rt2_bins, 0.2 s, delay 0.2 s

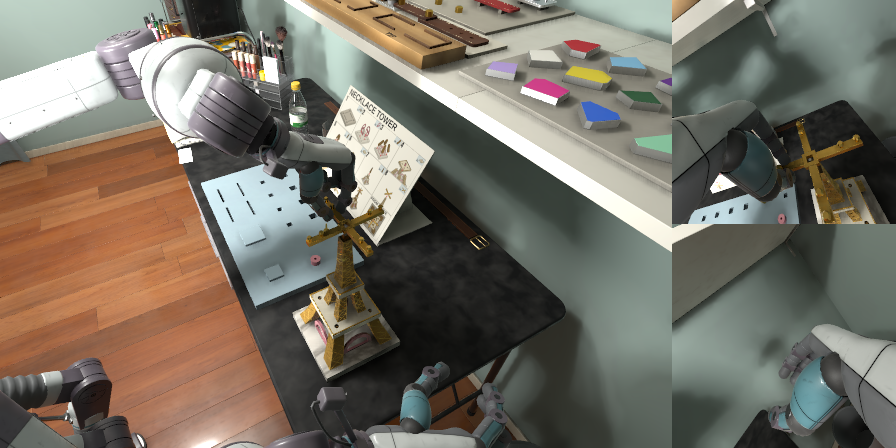R 648 -641 996, 90 31 -30, 32 -95 0, 45, tips 21 26 153, 30 91 154, 6 91 154. L 688 -309 1078, 8 -8 -99, -100 2 -9, 0, tips 23 -44 152, 25 -70 154, 9 -56 78. Base. Camera 372 -719 1540, 44 57 -70, 78 -63 -2

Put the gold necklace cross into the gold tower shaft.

0 128 128 128 128 128 128 159 128 128 128 128 128 128 128 128 128 128 128 124 128 128 128 255 128 128 128 128 128 128 128 128 128 128 128 128
